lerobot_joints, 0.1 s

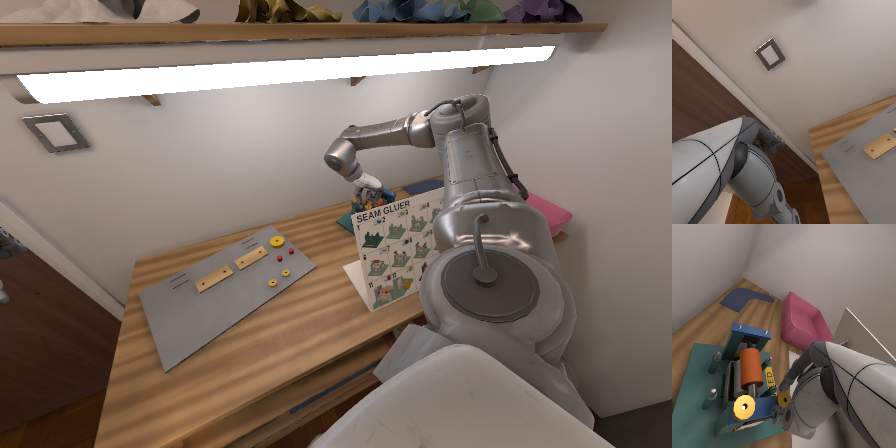R joints 73 81 -93 73 -101 94 -45, 528 -622 146, 0 0 -100, -60 -80 0, 12, tips 16 32 133, 18 71 135, 7 49 67, -11 47 60. L joints 75 57 -53 123 61 -95 77, 634 150 361, 0 0 -100, -100 0 0, 104, tips 9 10 133, 25 -112 135, 6 -113 135, -11 -113 131. Torso joints 747. Base. Head -44 41. Camera 117 -60 654, 54 -53 -66, -70 -72 0
{"right_j1.pos": 73.2, "right_j2.pos": 81.3, "right_j3.pos": -92.8, "right_j4.pos": 73.1, "right_j5.pos": -101.3, "right_j6.pos": 94.0, "right_j7.pos": -45.2, "right_grip.pos": 11, "right_thumb_x.pos": 15.6, "right_thumb_y.pos": 31.9, "right_thumb_z.pos": 132.7, "right_index_x.pos": 18.3, "right_index_y.pos": 70.8, "right_index_z.pos": 134.5, "right_middle_x.pos": 7.4, "right_middle_y.pos": 48.6, "right_middle_z.pos": 67.2, "right_ring_x.pos": -11.0, "right_ring_y.pos": 46.6, "right_ring_z.pos": 60.5, "left_j1.pos": 74.7, "left_j2.pos": 56.7, "left_j3.pos": -52.8, "left_j4.pos": 123.4, "left_j5.pos": 60.9, "left_j6.pos": -95.1, "left_j7.pos": 76.6, "left_grip.pos": 100, "left_thumb_x.pos": 8.8, "left_thumb_y.pos": 10.0, "left_thumb_z.pos": 133.1, "left_index_x.pos": 24.9, "left_index_y.pos": -112.4, "left_index_z.pos": 134.9, "left_middle_x.pos": 6.5, "left_middle_y.pos": -112.6, "left_middle_z.pos": 135.3, "left_ring_x.pos": -11.3, "left_ring_y.pos": -113.2, "left_ring_z.pos": 131.3, "t1.pos": 746.9, "forward.pos": 0.0, "left.pos": 0.0, "turn_left.pos": 0.0, "pan.pos": -44.1, "tilt.pos": 40.9}

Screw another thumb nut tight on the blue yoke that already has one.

{"right_j1.pos": 73.2, "right_j2.pos": 81.6, "right_j3.pos": -92.8, "right_j4.pos": 73.8, "right_j5.pos": -101.6, "right_j6.pos": 93.8, "right_j7.pos": -45.5, "right_grip.pos": 11, "right_thumb_x.pos": 15.9, "right_thumb_y.pos": 31.8, "right_thumb_z.pos": 132.6, "right_index_x.pos": 18.3, "right_index_y.pos": 70.8, "right_index_z.pos": 134.5, "right_middle_x.pos": 7.4, "right_middle_y.pos": 48.6, "right_middle_z.pos": 67.1, "right_ring_x.pos": -10.9, "right_ring_y.pos": 46.2, "right_ring_z.pos": 60.8, "left_j1.pos": 74.8, "left_j2.pos": 56.7, "left_j3.pos": -52.8, "left_j4.pos": 123.4, "left_j5.pos": 60.9, "left_j6.pos": -95.2, "left_j7.pos": 76.6, "left_grip.pos": 100, "left_thumb_x.pos": 8.8, "left_thumb_y.pos": 10.0, "left_thumb_z.pos": 133.1, "left_index_x.pos": 24.9, "left_index_y.pos": -112.4, "left_index_z.pos": 134.9, "left_middle_x.pos": 6.5, "left_middle_y.pos": -112.6, "left_middle_z.pos": 135.3, "left_ring_x.pos": -11.3, "left_ring_y.pos": -113.2, "left_ring_z.pos": 131.3, "t1.pos": 746.9, "forward.pos": 0.0, "left.pos": -0.1, "turn_left.pos": 0.0, "pan.pos": -44.1, "tilt.pos": 40.9}
